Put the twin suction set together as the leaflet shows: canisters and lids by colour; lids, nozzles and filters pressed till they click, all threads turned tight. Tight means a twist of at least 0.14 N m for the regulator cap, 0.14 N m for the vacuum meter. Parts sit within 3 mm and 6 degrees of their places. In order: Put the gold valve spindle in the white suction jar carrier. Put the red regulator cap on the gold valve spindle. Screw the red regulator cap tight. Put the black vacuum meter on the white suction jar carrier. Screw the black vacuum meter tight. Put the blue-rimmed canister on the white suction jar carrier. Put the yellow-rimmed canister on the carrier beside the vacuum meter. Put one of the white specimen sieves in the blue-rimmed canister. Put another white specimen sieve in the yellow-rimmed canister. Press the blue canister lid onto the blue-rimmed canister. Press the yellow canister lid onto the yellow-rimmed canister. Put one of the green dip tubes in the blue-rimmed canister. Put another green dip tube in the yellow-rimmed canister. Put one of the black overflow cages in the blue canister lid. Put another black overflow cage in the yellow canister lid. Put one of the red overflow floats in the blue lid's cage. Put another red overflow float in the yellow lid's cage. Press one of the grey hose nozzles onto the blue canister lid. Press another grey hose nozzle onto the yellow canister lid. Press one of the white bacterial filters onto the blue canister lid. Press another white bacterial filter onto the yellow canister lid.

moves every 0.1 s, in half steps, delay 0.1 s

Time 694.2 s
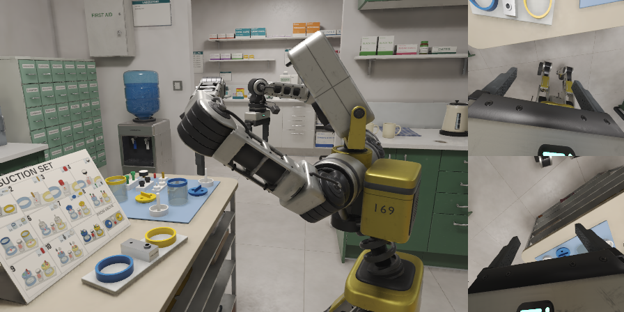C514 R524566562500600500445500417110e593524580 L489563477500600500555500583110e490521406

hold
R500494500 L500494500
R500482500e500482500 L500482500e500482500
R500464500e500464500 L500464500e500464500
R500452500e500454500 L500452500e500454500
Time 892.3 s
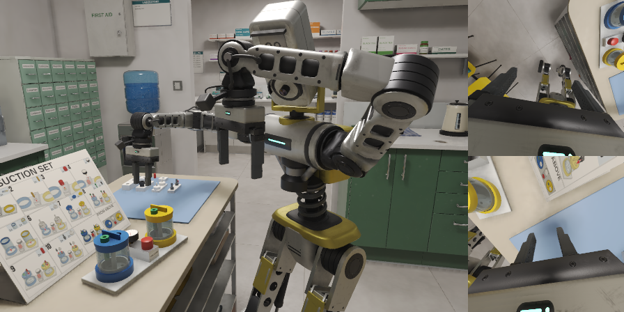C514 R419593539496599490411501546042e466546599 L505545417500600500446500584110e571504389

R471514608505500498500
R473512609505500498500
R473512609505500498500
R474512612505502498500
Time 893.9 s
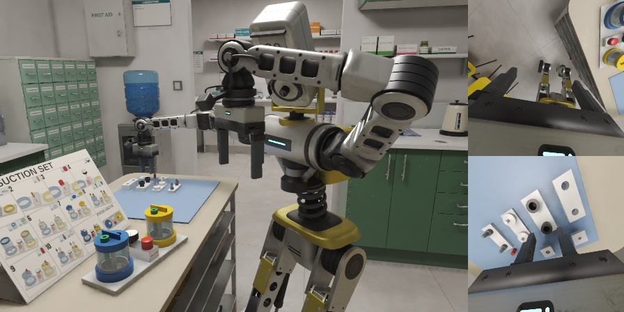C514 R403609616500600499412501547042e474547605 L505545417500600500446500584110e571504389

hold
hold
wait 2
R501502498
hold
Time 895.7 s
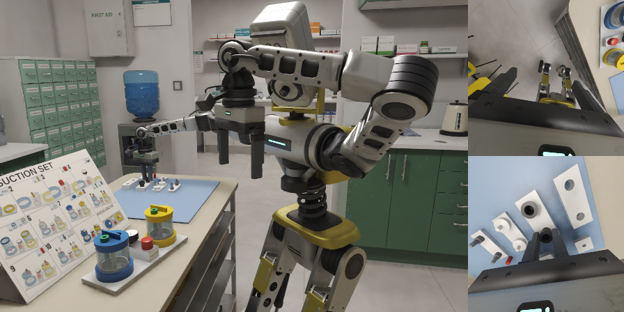C514 R403616615500600500412500547024e473548604 L505545417500600500446500584110e571504389

R500500500
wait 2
R500476500
R499450497
R503430479
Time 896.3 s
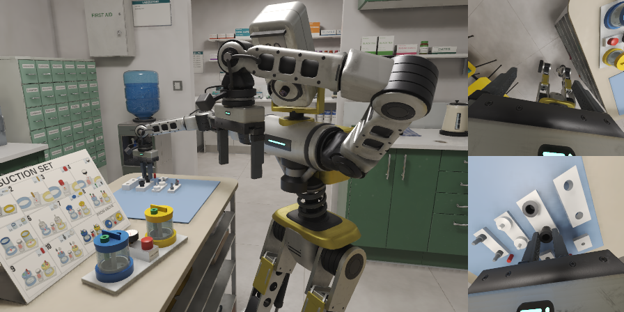C514 R403611615500600500412500547024e474547605 L505545417500600500446500584110e571504389

R507426457
R509436429
R512452408
R514468399
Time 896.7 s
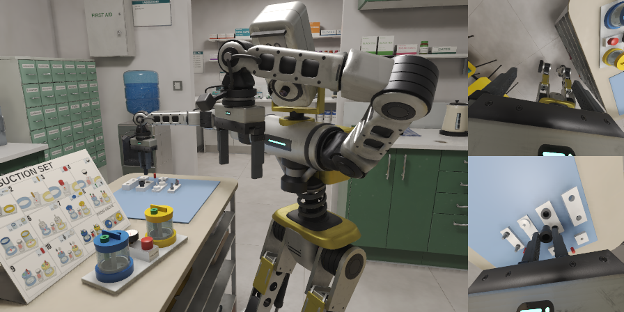C514 R405597599500600501412500547024e477546607 L505545417500600500446500584110e571504389

R516478395
R517484393
R515488392
R515488392
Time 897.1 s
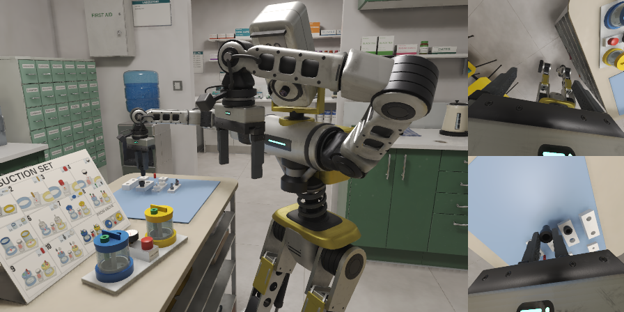C514 R409593576500600500412500547024e475546605 L505545417500600500446500584110e571504389

R515490392
R515490392e466498473
R515490392e462494469 Le500494500
R515488392e459496461
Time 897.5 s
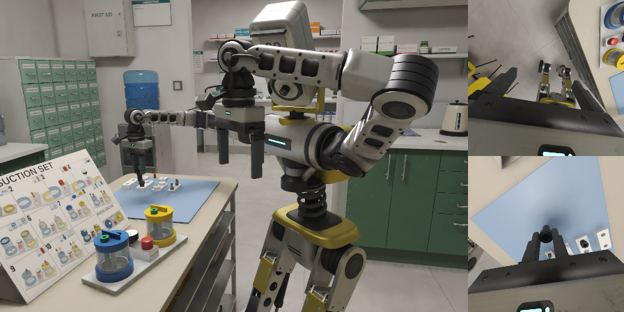C514 R412591556500600500412500547024e468545600 L505545417500600500446500584110e571503389

R515488392e457498455
R517490393e457494451
R515488392
R514488394
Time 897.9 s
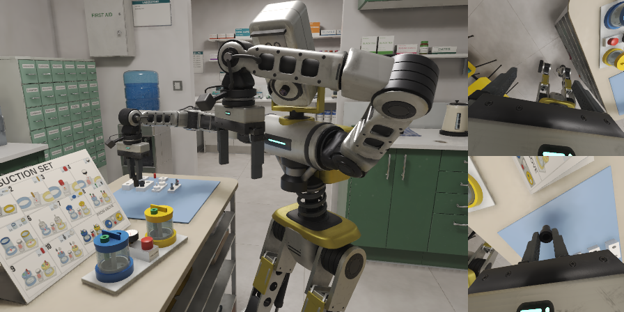C514 R415589533500600500412500547024e458544590 L505545417500600500446500584110e571504389

R515490392
R515490392
R515488392
R514488394
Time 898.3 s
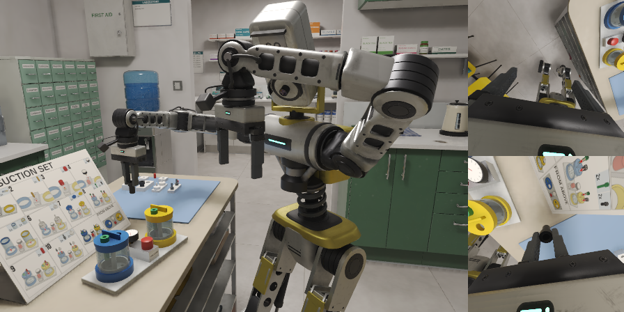C514 R419586507500600500412500547024e449544574 L505545417500600500446500584110e571504389

R514488394
R515488392
R515488392e482484407
R515490392
